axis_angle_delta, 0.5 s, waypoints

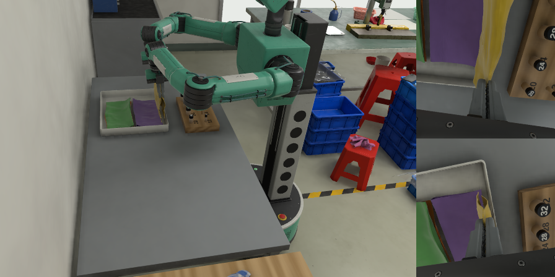R 539 -205 158, -9 -1 -100, -100 3 9, 3. L 540 -5 157, -10 0 -100, -100 3 10, 2. Base. Camera 742 1439 938, -24 -79 -57, -97 25 6

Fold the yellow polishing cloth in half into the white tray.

right position: 0.0 0.0 -0.4; rotation: 0.14 -0.97 0.19 0.4; gripper: 0.0
left position: 0.0 0.0 -0.2; gripper: 0.2
base: 0.0 -0.1 0.0
